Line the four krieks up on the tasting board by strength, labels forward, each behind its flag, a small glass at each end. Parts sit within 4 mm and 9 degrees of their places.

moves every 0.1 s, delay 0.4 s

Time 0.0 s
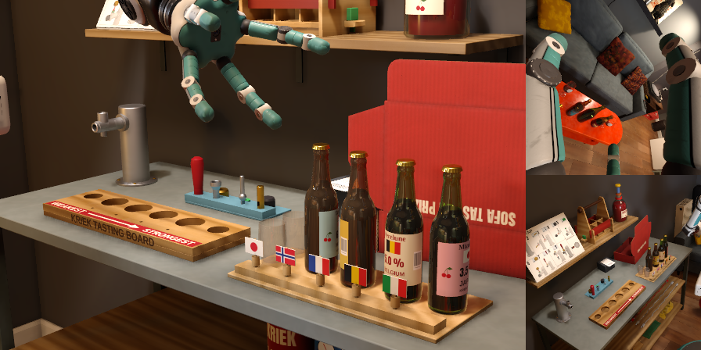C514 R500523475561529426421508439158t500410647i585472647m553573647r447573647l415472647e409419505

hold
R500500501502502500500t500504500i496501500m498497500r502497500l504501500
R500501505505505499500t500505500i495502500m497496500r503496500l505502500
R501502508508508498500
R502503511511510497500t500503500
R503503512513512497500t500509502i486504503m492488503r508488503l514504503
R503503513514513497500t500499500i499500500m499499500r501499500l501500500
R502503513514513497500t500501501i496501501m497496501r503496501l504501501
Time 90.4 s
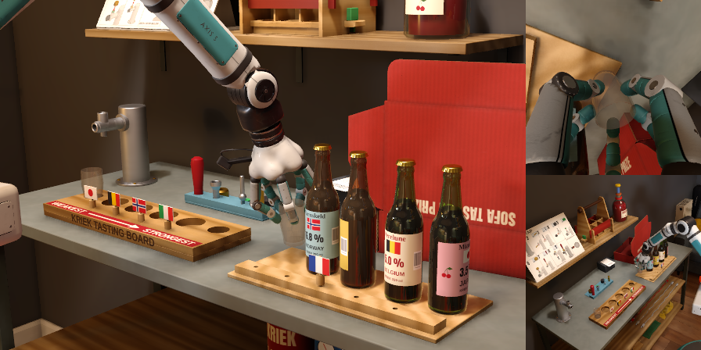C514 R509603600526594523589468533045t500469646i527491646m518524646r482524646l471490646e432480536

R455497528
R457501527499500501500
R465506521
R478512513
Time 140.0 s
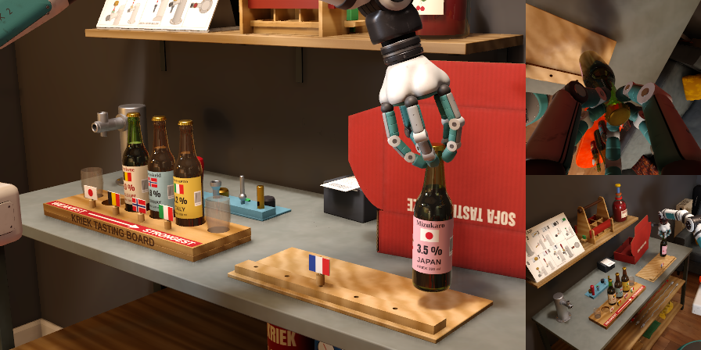C514 R563566538529595487523480405023t500481646i518494647m511516647r488516647l482494647e448487516

hold
hold
hold
hold
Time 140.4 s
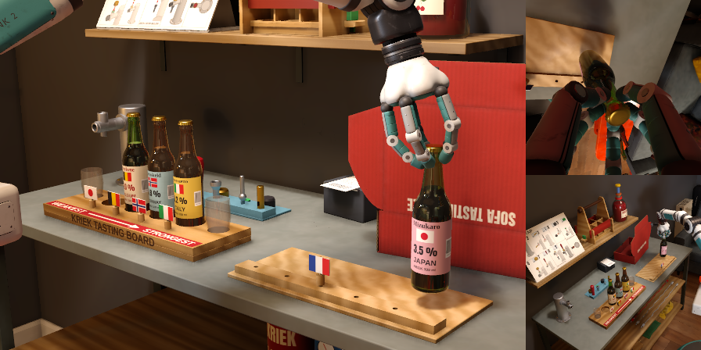C514 R563567538526595482507480402023t500481646i518494647m512516647r488516647l482494647e450490518

R498502499
R498508499
R498512500
R498511500
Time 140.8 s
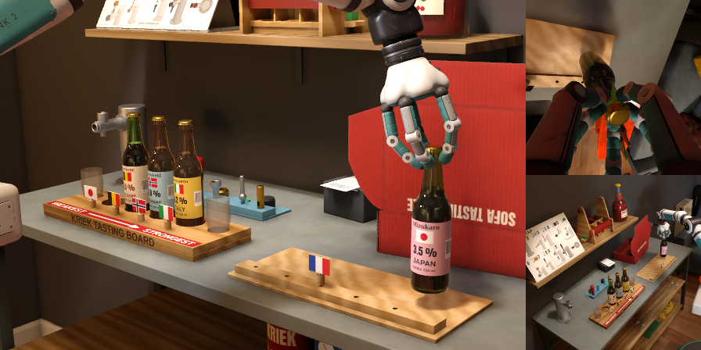C514 R563567538526595482507480402023t500481646i518494647m512516647r489516647l482495647e450490518

R498507500
R499503500
R499500501
R498499501
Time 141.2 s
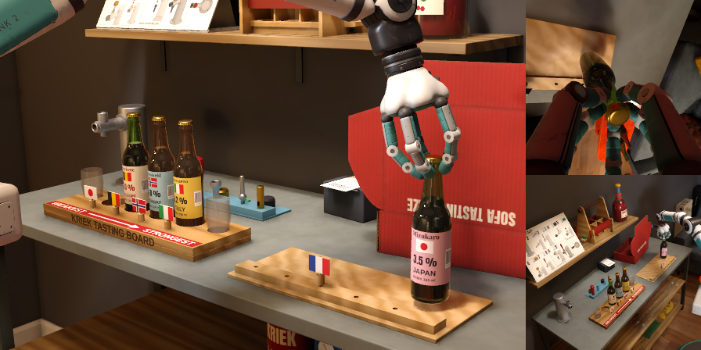C514 R563571538526595482507480402023t500481646i518494647m512516647r489516647l482495647e451491518

hold
R498498500
hold
Rm489485490l520510487
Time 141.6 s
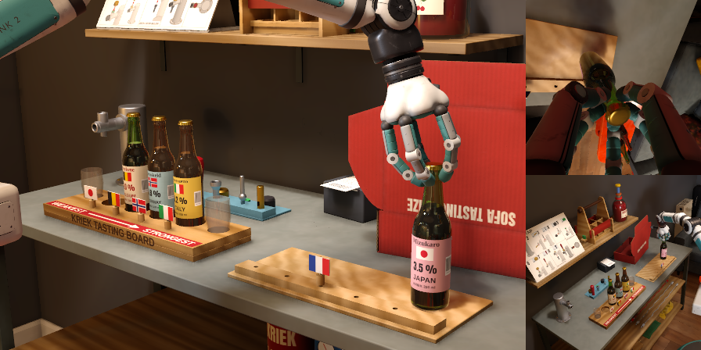C514 R563574538526595482507480402023t500481646i518494647m512516647r489516647l482495647e451492519

R498500500t500509496i487506493m491488493r509488492l515507491
Rt500503499i496502498m497496498r503496498l505503498
R498499499t500499500i501500500m501500500r499500500l499500500
Rr499501500
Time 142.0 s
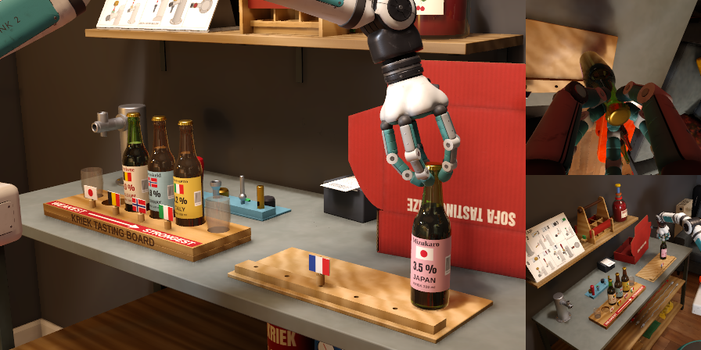C514 R563574539526595482507480402023t500481646i518494647m512516647r489516647l482495646e451492519

R499499499t500499500m500500499l499500500
Ri500500499m500500499l499500500
Rt500497500i502499500m501502500r498502500l497499500
Rt500493499i507498499m504506499r496506499l493498499
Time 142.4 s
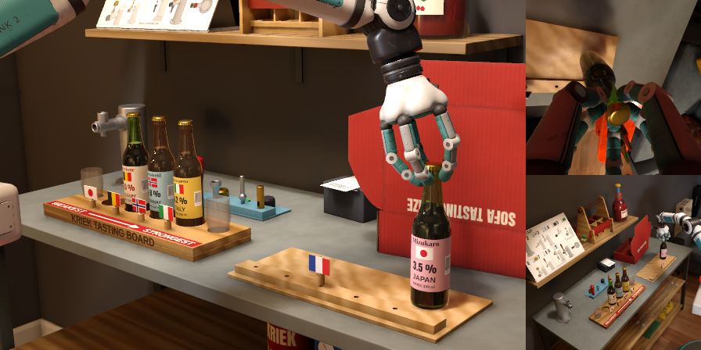C514 R562574539527595482507480402025t500480647i520494647m513517648r488517647l481494647e451492519

Rt500489499i510497499m505508499r494507499l489496499
Ri507498500m504506500r496506500l492497500
Rt500496500
R498496500l499500501
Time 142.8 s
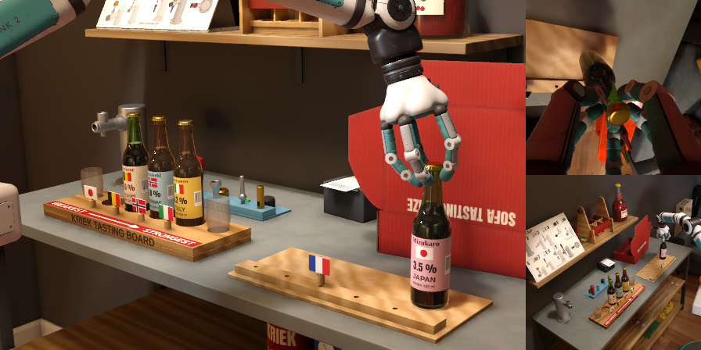C514 R563574539526595482507480402029t500478647i521493647m514518647r487518647l479494647e451492519

R498486500
R499476500i499500500m499499500r500499500l501500500
R499476500500499500500t500501500i497501499m498497499r501498499l503501499
R498482499500498500500t500505498i491503497m494492497r505493497l508502497
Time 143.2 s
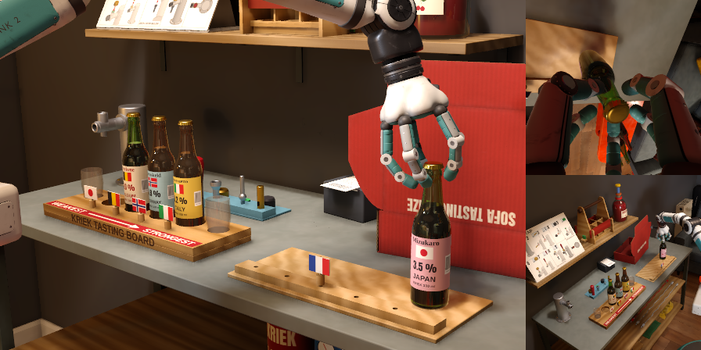C514 R563574539526595482507480402045t500469646i529491647m518525647r483524646l471491646e451492519

R498489499500493500500t500502500i499500500m499500500r500499500l501500500
R498494499500488500500t500504499i495501498m497496498r503496498l505502498
R499497499499484500500t500499501i504499501m502503501r498503501l497499501
R499497499499482499500t500499501i503499501r498502501
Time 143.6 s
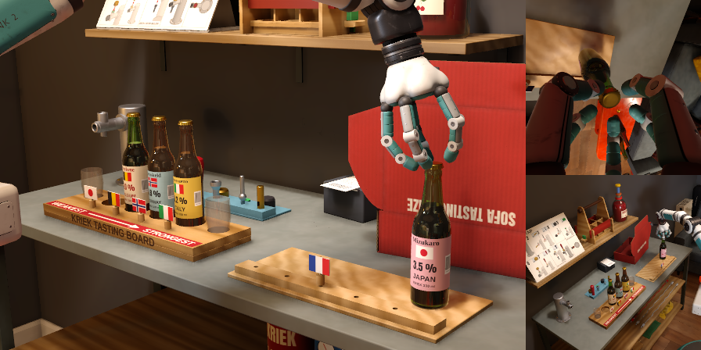C514 R563566539527595482508480402043t500470646i528491646m517523647r483524646l472491646e450490519

R499497500499481499500r498503502
R498497499499480499500
R498497499500480500500
R498497499500481500500
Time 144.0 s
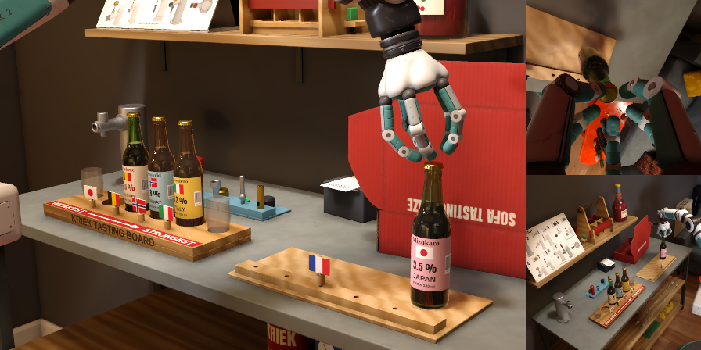C514 R563564539529595487526479406037t500472646i525492645m515521645r485521645l475492645e448487517

R499497499500481499500
R499497499499481499500
R499497499499481499500
R499497499500481499500
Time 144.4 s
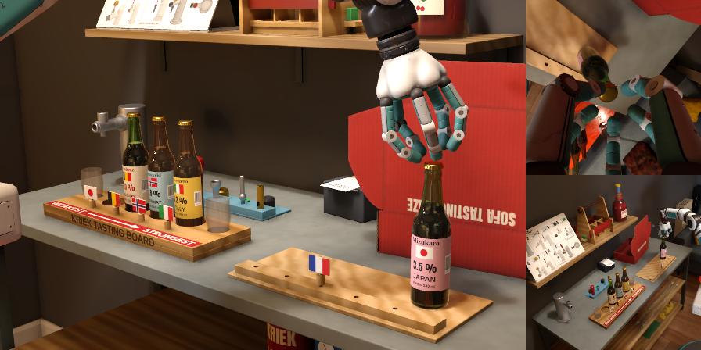C514 R563563539533594495552478417041t500471647i527491646m516523646r483524647l473491646e446483515

R498497499500481499500
R498497499500480499500
R499497499499480499500
R499498498499481499500
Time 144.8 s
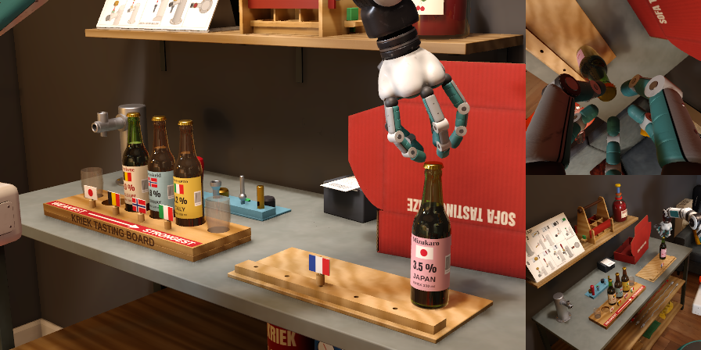C514 R563562539534594504572476435041t500471647i527491646m516523646r483524647l473491646e445481512

R499498499500481499500
R499498499500481499500
R499497499500481499500
R499497499500480499500
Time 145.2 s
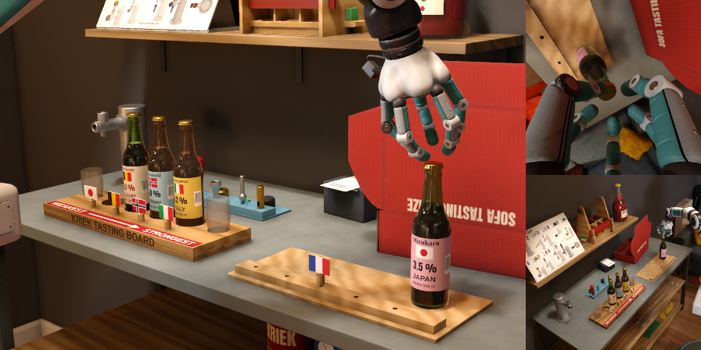C514 R563562539533594513588475459041t500471647i527491646m516523646r483524647l473491646e445480510

R499498499500481499500
R499498500500482499500
R499499499500486500500
R499499499500490500500
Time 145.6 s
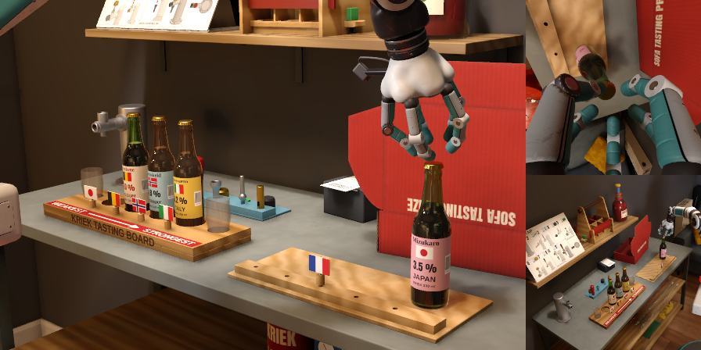C514 R563561539529593523596473489041t500471647i527491646m516523646r483524647l473491646e446482507

hold
R498498500500498499500
hold
hold
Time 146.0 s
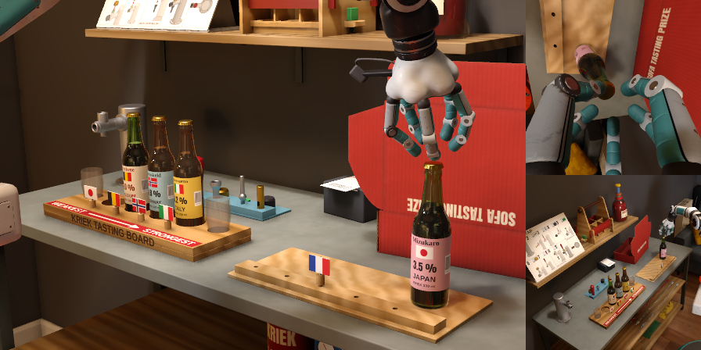C514 R563561539524593528596473508041t500471647i527491646m516523646r483524647l473491646e448484506

R499506500
R499514500
R499520500
R498522500t500502500i499500500m500499500r501498500
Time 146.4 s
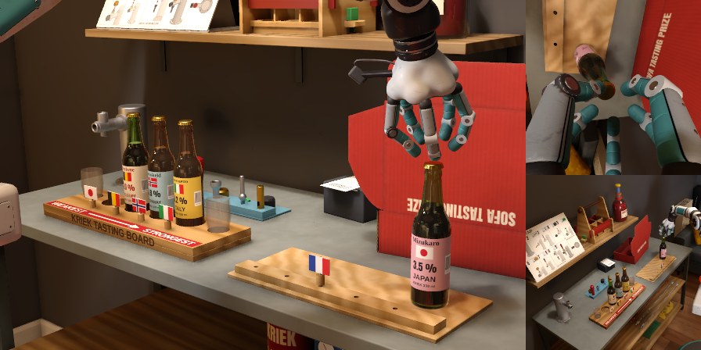C514 R563561539524593528595472511041t500471647i527491646m516523646r483524647l473491646e449484506

R498520500t500505500i496501500m498497500r503496500l504501500
R498515500t500505500r503496500
R498508500t500505500i496501500m497497500r503496500
Rt500505500i496502500m497497500r503495500l504501500
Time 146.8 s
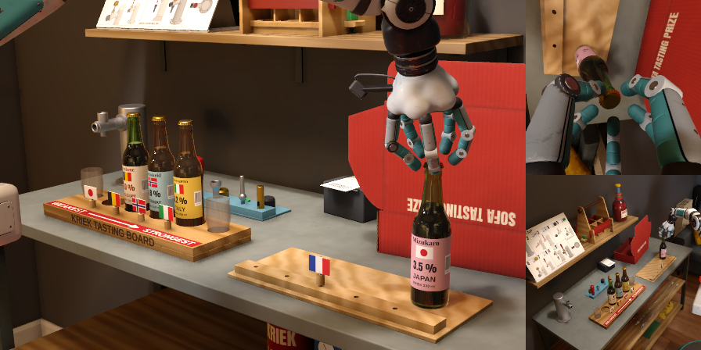C514 R563568539524593528595472511041t500471647i527491646m516523646r483524647l473491646e450486506

Rt500505500i496502500m497497500r503496500l504501500
Rt500505500i496502500m498496500r503495499
R499498499t500503500i495501500m498496500r504495499l504502500
Rt500500499i495501500m501500500r501499499l504502500
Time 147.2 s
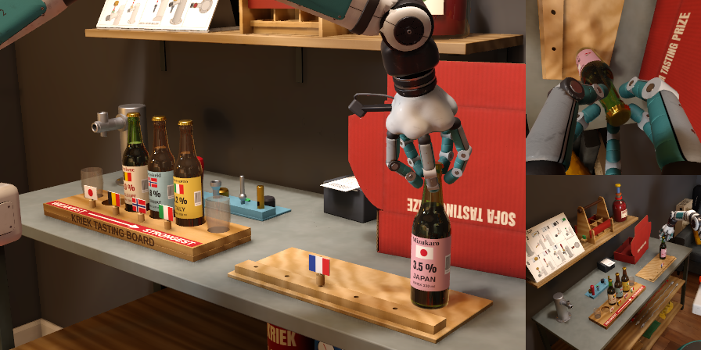C514 R563574539524593528595472511032t500477647i523492646m514520646r486519647l476492646e451487506

Rt500500499i500500499l504502500
Rt500505498i495502498m497496498r504495498l503501499
R499497500t500510496i489504494m492489494r508489494l509503495
R498486500t500514494i481506490m488484490r511484490l515505491
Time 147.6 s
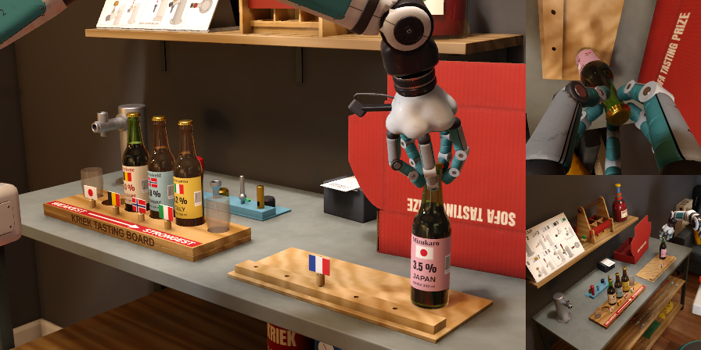C514 R563574539524593528595472511026t500480648i520494647m513518647r488516648l480493646e451487506

R497474501t500514493i481506489m488484489r512483488l516505490
R493466503l516506490
R487467505500501500500m490485490
R478473509r512485489
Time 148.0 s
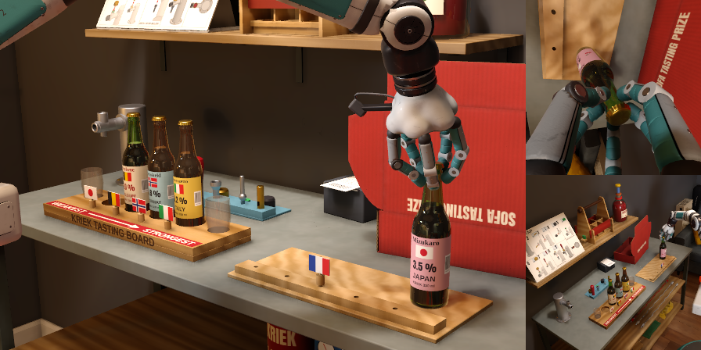C514 R563574539523593528596473511024t500481647i519494647m512517647r488516647l481494646e451487506

R471478514
R463482519
R456483522500501500500
R452484524
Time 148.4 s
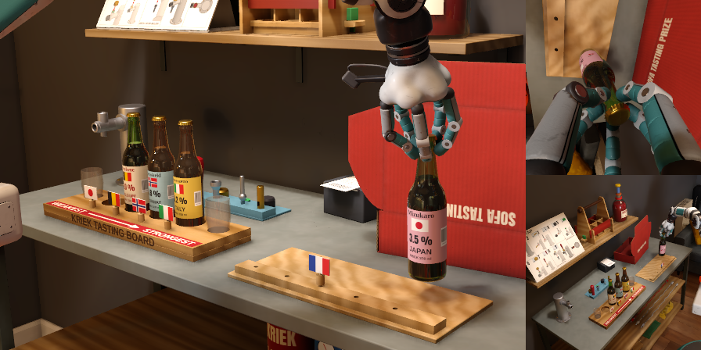C514 R559562541524593528596473510022t500481647i518494647m511516646r488515647l482493646e447482507

R451485526500501501500
R451487527500501501500
R451488527500501501500
R451489527500501501500m491485491r513485489l515507490
